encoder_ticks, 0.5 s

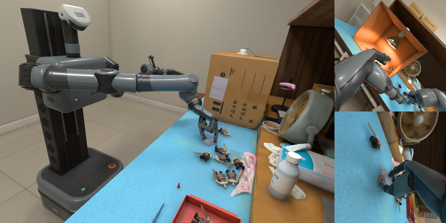R joints 97 -3 -70 17 -143 71 -147, 747 56 22, 16 -52 -84, 99 8 14, 7, tips 24 39 123, 27 86 128, 6 40 64, -13 37 59. L joints -26 35 46 138 -112 43 -99, 452 340 182, 77 -64 -9, -64 -77 3, 96, tips 17 13 122, 29 -106 124, 6 -107 125, -18 -107 121. Torso joints 348. Camera 874 -622 414, -39 83 -40, 89 45 8
3157,2018,1257,2244,421,2857,380,7,24,39,123,27,86,128,6,40,64,-13,37,59,1749,2442,2572,3623,775,2540,919,96,17,13,122,29,-106,124,6,-107,125,-18,-107,121,348

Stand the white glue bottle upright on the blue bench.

3156,2059,1252,2308,436,2881,390,0,26,55,117,26,76,128,6,40,64,-13,37,59,1749,2442,2572,3623,774,2540,920,96,17,13,122,29,-106,124,6,-107,125,-18,-107,121,348
